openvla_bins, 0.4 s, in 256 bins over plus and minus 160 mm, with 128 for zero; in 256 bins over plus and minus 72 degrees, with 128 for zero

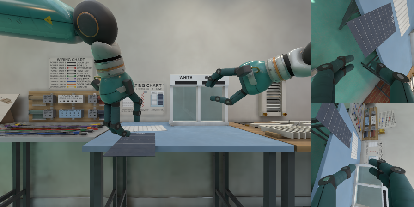R 199 -43 405, -55 23 80, -12 -97 20, 31, tips 0 -24 146, 12 23 146, -12 23 146. L -71 58 334, 15 85 51, 49 -51 71, 39, tips 0 29 145, 12 -27 147, -12 -27 147. Base. Head 0 0. Camera 981, 0 -100 0

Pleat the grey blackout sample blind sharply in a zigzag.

99 129 140 136 104 136 64 128 128 128 128 128 128 128 128 128 123 152 137 134 113 122 80 128 128 128 128 128 128 128 128 128 128 128 128 128 128
